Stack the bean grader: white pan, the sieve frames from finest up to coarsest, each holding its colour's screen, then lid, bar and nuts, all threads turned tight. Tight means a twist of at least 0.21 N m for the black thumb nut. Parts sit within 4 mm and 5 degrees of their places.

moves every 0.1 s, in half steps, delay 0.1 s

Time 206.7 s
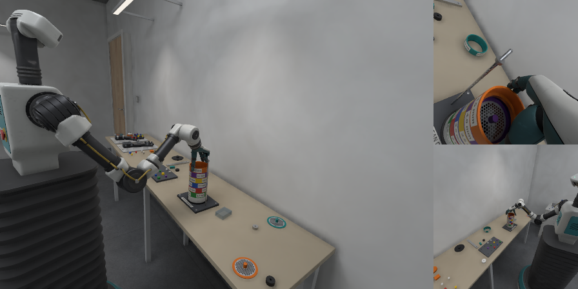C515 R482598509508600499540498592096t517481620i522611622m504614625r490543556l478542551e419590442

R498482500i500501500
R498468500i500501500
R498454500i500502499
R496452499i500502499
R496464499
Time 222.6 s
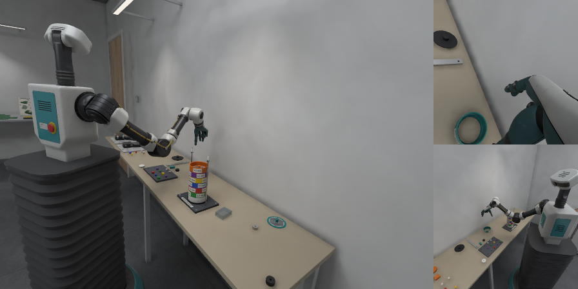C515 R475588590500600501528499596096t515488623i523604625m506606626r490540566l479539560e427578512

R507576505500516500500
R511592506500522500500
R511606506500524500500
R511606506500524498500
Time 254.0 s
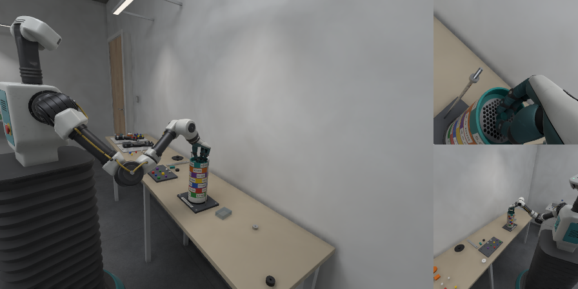C515 R482591509501600504569496573006t515535624i523555625m506555625r490543556l478542551e417585442

hold
hold
R498498500t501509498i499495498m500496498
R498492500t500503499i500498499m500499499
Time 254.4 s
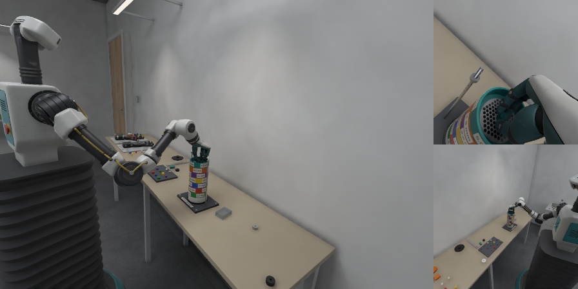C515 R482591509501600504569496573006t515534624i523555625m506555625r490543556l478542551e416585441

R498476498t500499500i500501500m500501500
R498456500t500497500i500503500m500503500
R498446502t500495500i500505500m500505500
R499450508t500483500i500517500m500520500r500498504l501498502
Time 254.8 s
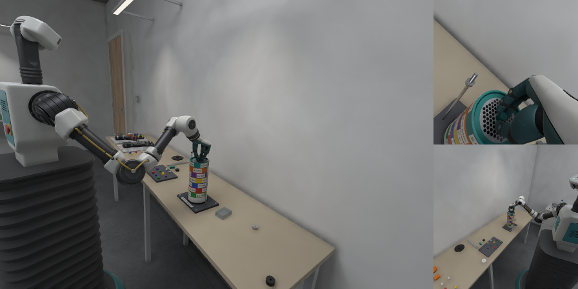C515 R483586509501600504569496573011t515532624i523558626m507557625r490543556l478542551e418583442

R506464527498504500500t500486500i500518500m500518500r500499504l500499503
R515478551498506500500t500491500i500513500m500512500r500498507l501498506
R521494576498508502500l500499504
R523508590498510502500r500500503
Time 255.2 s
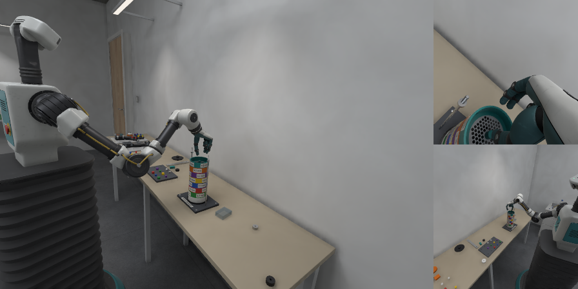C515 R485580516501600503571497571042t515518624i524575626m507575626r490541562l478540556e419580453

R516520587498510500500r500500502l500500502
R507530576498510498500r500500502
R491546563498510498500
R477560559498512500500r500500502l501500501
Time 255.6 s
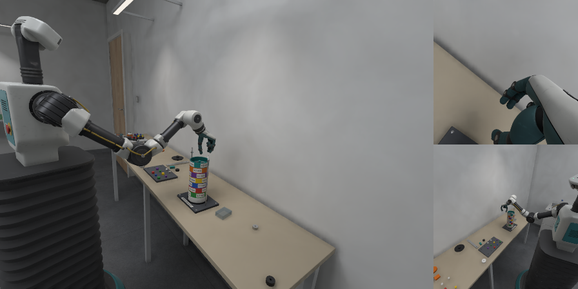C515 R489585533500600502575499566043t515518624i524575626m507575626r490541565l478539558e415575473

R471556546498510500500
R471542530498508500500l500500501
R482520514
hold
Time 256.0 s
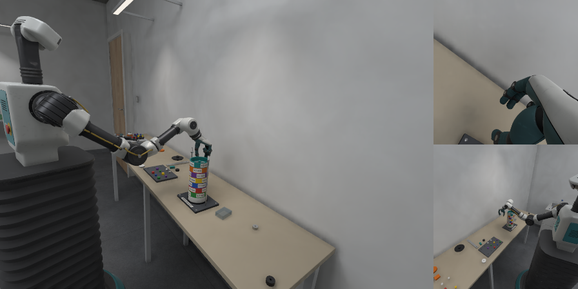C515 R483596542500600500580500561042t515518624i524575626m507575626r490541566l478539559e407577481

R498496500
hold
R496496499
B502501502
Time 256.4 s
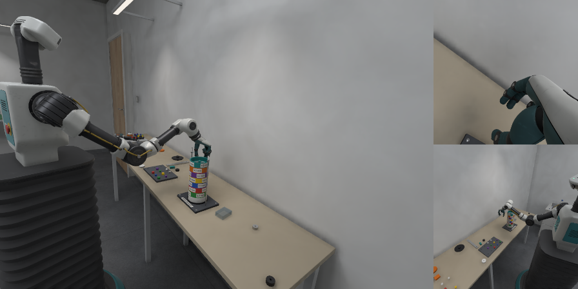C515 R483597542500600500580500560043t515518624i524575626m507575626r490541566l478539559e406578481

B506503507
B513507514
B520512522
B526516530
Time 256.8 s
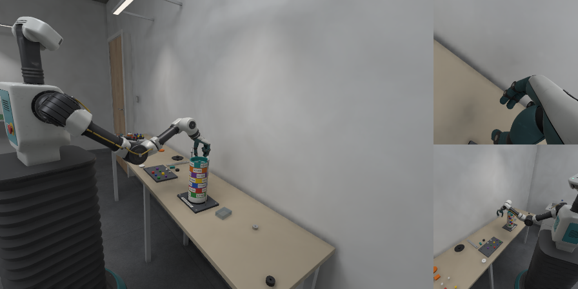C515 R481596550500600501578500563043t515518624i524575626m507575626r490541566l478539559e406578486

B531519536
B536521541
B539524545
B542526549
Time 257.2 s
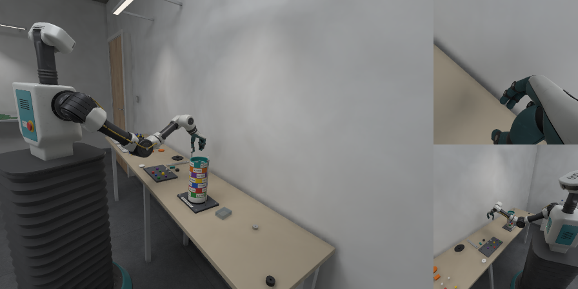C515 R470597590500600500569500572043t515518624i524575626m507575626r490541566l478539559e404578518

B543527551
B545527552
B544527551
B543526550
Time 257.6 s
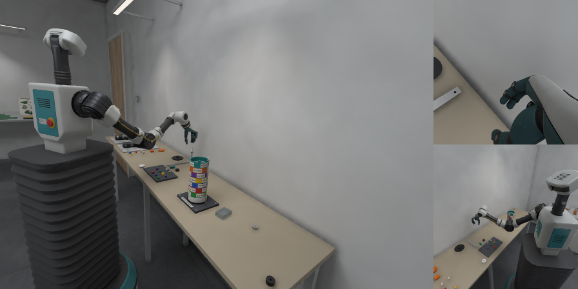C515 R453597630500600500558500581043t515518624i524575626m507575626r490541566l478539559e399578544

B541525548
B537523543
B533520538
B528517532
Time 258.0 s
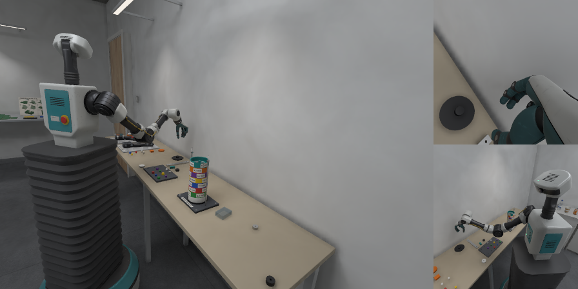C515 R430597667500600500546500589043t515518624i524575626m507575626r490541566l478539559e388578575

B522513526
B516510519
B510505511
hold
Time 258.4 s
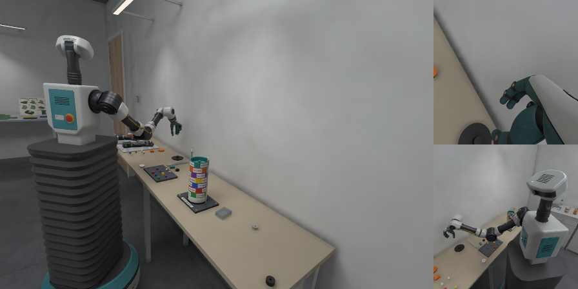C515 R416597685500600500540500592043t515518624i524575626m507575626r490541566l478539559e380578593

hold
hold
hold
hold
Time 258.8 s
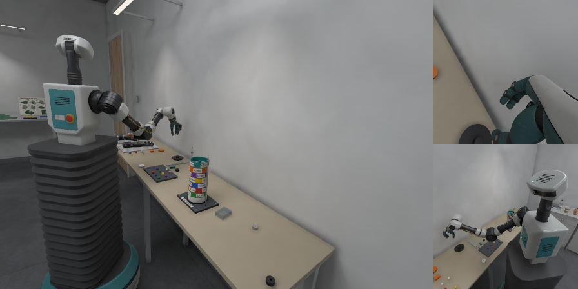C515 R417596684500600500540500592043t515518624i524575626m507575626r490541566l478539559e380578593

hold
hold
hold
hold
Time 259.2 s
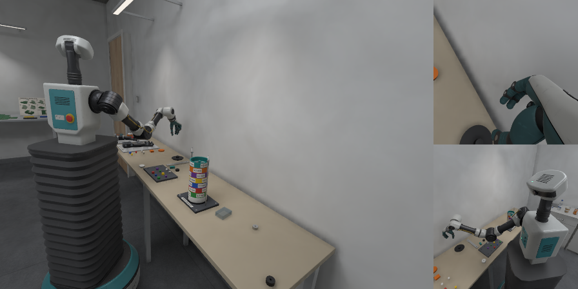C515 R417597685500600500540500592043t515518624i524575626m507575626r490541566l478539559e380578594

R503514492500502500500
R508536489500506500500
R515562482500510500500
R520578477500512500500
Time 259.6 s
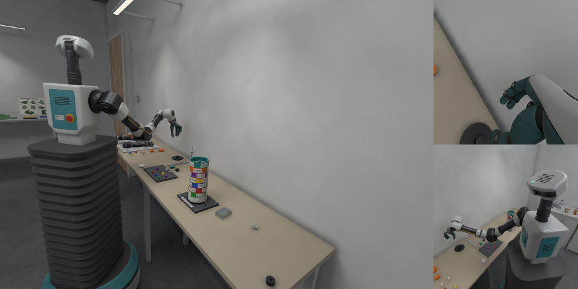C515 R419604683500600500543500590043t515518624i524575626m507575626r490541566l478539559e380581591

R522588475500512498500
R522588475500512498500
R522588475500512500500
R519582479500512500500
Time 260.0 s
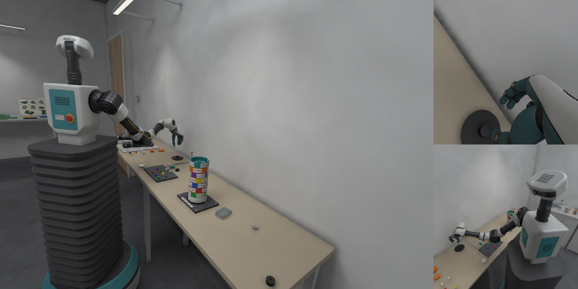C515 R423621679500600500550500587042t515518624i524575626m507575626r490541566l478539559e381586585

R514568484500508498500
R507548491500504498500
R501522496
R498504498502502500500
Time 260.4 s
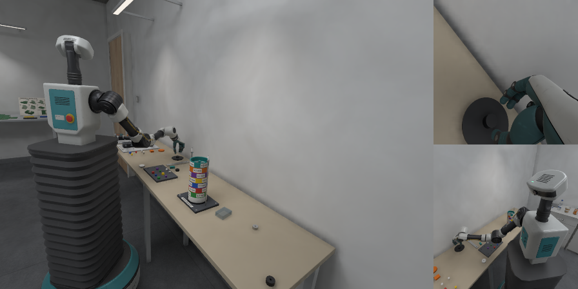C515 R426634676500600499554500584042t515518624i524575626m507575626r490541566l478539559e381588582

hold
R498496498500500500500
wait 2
R496506499t500501500i500499500m500499500
R496518499
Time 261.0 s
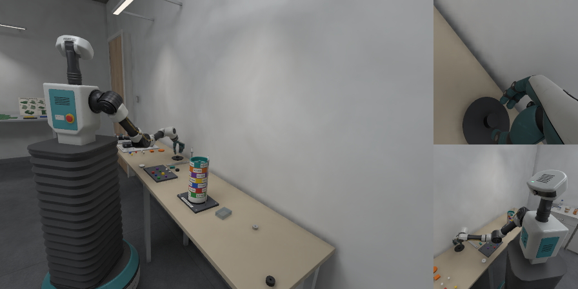C515 R426635676500600500555500584042t515518624i524575626m507575626r490541566l478539559e381589582

R496530499
R498534500
R498530500
R498518498
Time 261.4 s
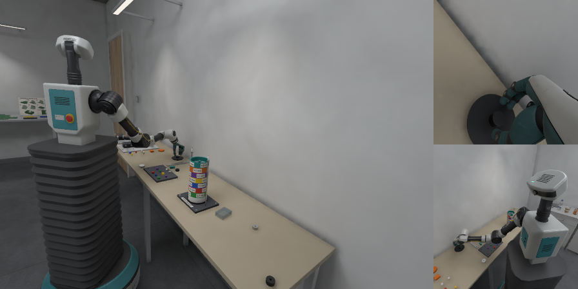C515 R426641676500600500555500584041t515519624i524575626m507574626r490541566l478539559e380588582

hold
hold
hold
hold
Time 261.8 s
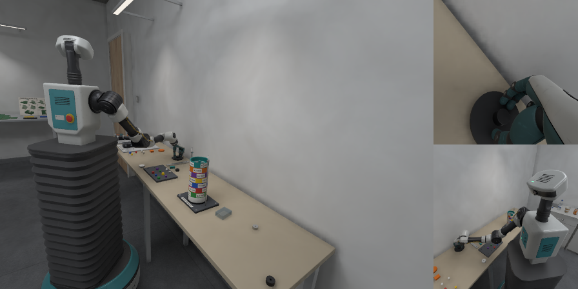C515 R426643676500600500555500584041t515519624i524575626m507574626r490541566l478539559e380588582

Rt500505500i500494500m500494500
hold
Rt500505500i500494500m500494500
R498496500t500505500i500494500m500494500
Rt500504500i500494500m500494500
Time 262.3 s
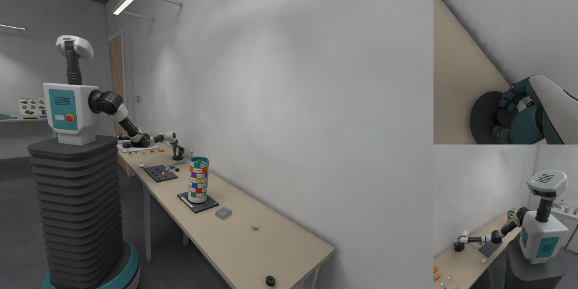C515 R426644676500600500555500584029t515524625i524568626m507568626r490541566l478539559e380588582

Rt500505500i500494500m500494500
Rt500505500i500494500m500494500
Rt500501500i500498500m500499500
Rt501509498i499496499m500496498r500500499
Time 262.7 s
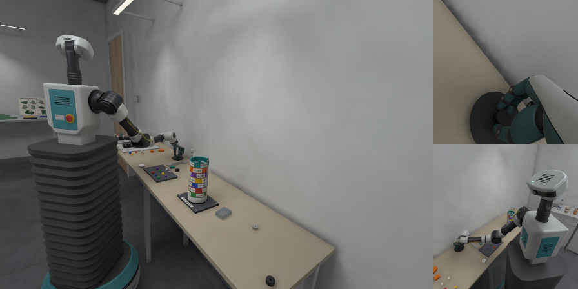C515 R426643676500600500555500584021t515527625i524562626m507562626r490541566l478539559e380588583

Rt502517495i499493497m499493496r500500497l501500498
Rt502522493i498490496m499491495
Rr500500497l501501497
R498490498t502521493i498488496m500490496r500500497
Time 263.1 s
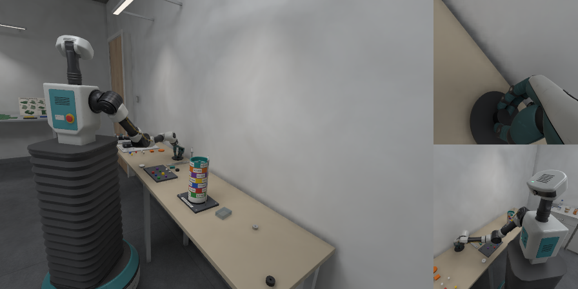C515 R426644676500600500555500584018t515529624i524562625m506561625r490541564l479540558e380588583

R498474498l501500498
R496454497r500500497l500500498
R494428501
R490412503500496500500r500500497l500500498
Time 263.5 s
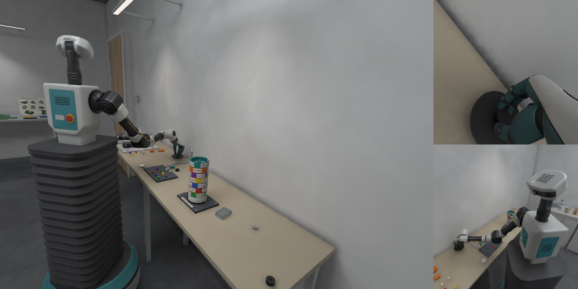C515 R426638676500600500555500584018t515529624i524562625m507561625r490541561l479540555e380589582

R474404510500490500500
R459408516500482500500r500501497l500501498
R448410523500478500500
R444414524500476500500
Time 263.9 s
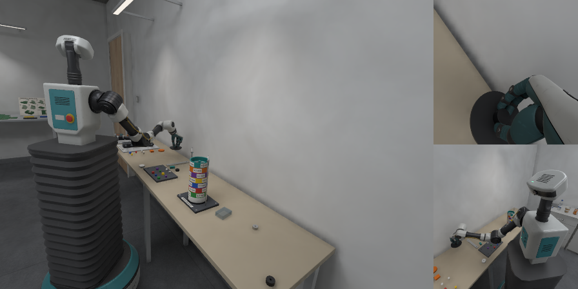C515 R419617679500600500545500589018t515529624i524562625m507561625r490541557l478541552e379587585

R444412526500478500500r500501499l500501499
R446412522500478500500
R448410521500478500500
R451414519500480500500r499501499
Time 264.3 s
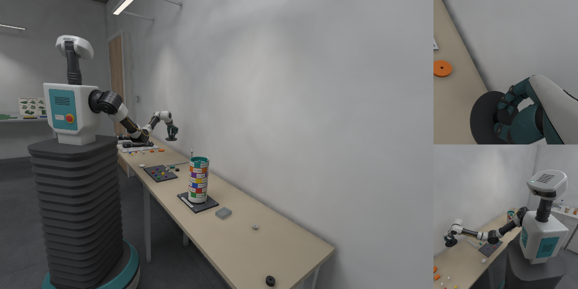C515 R409602684500600500532499595018t515529624i524562625m507561625r490542556l478542551e376583590

R459432516500484500500
R470452512500488500500
R483474506
hold
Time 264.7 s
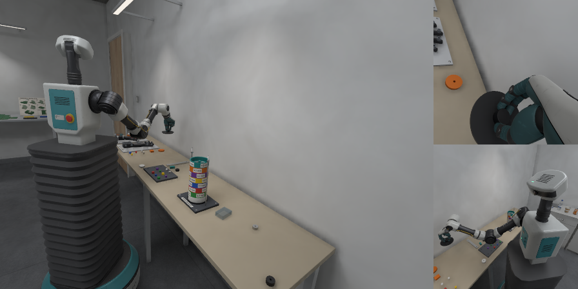C515 R402590688500600500522500598018t515529624i524562625m507561625r490543556l478542551e372576597

R498494498
hold
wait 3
B500500495
B500501487
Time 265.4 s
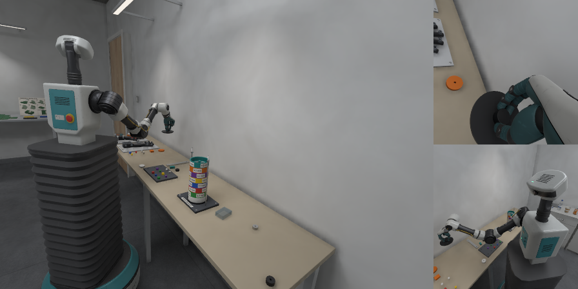C515 R402589688500600500522500598018t515529624i524562625m507561625r490543556l478542551e372576597

B501502477
B501503468
B501504459
B501505451
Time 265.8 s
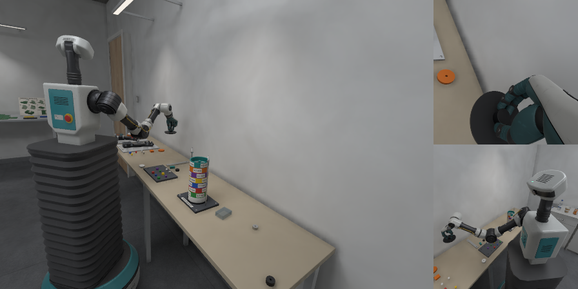C515 R411590682500600500528500596018t515529624i524562625m507561625r490543556l478542551e375576594

B501505444
B501505437
B502506431
B502506426
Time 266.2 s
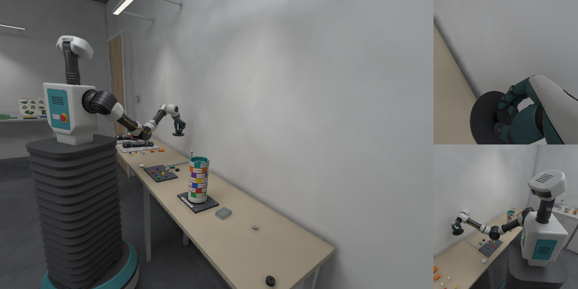C515 R434589662500600500546500589018t515529624i524562625m507561625r490543556l478542551e384576580

B502506424
R496496499 B502507421
B502507420
B502507419
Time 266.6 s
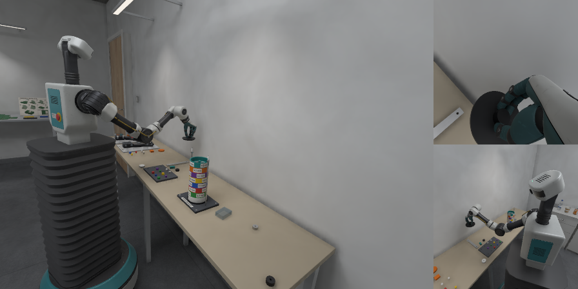C515 R455590636500600500563500578018t515529624i524562625m507561625r490543556l478542551e388576568

B502507420
B502507421
B502507424
B502506428
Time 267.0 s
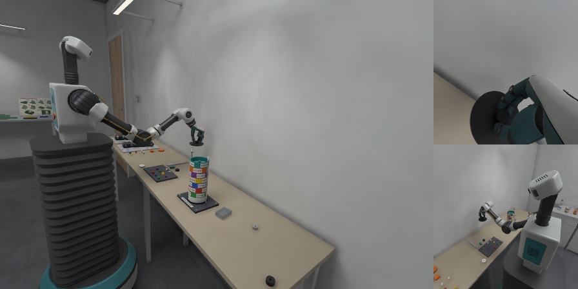C515 R472590600500600500580500560018t515529624i524562625m507561625r490543556l478542551e391576550

B501506435
B501505441
B501505447
B501504455
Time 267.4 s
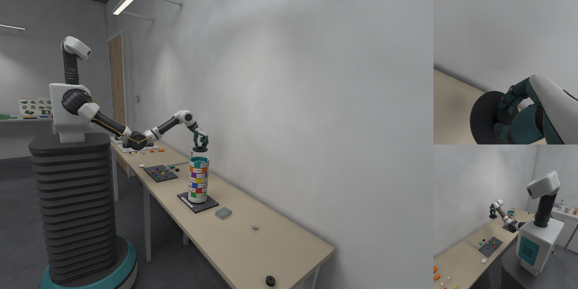C515 R480590565500600500591500541018t515529624i524562625m507561625r490543556l478542551e389576533

B501503464
B501502473
B501502482
B500501491
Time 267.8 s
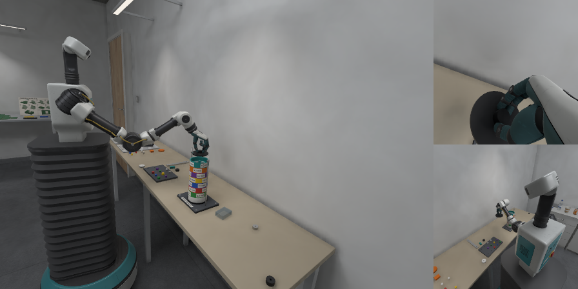C515 R481590548500600500595500531018t515529624i524562625m507561625r490543556l478542551e388576527

hold
hold
hold
hold
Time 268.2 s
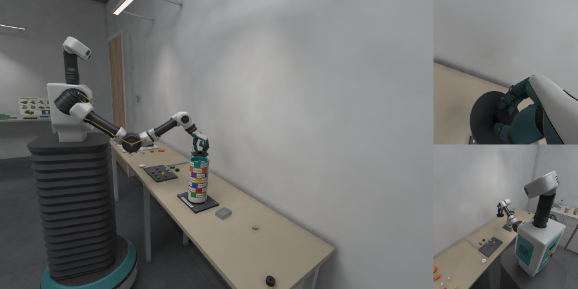C515 R481590547500600500595500530018t515529624i524562625m507561625r490543556l478542551e388576526

R510478489500496500500
R522460473500490500500
R533444452500486500500
R537444441500482500500
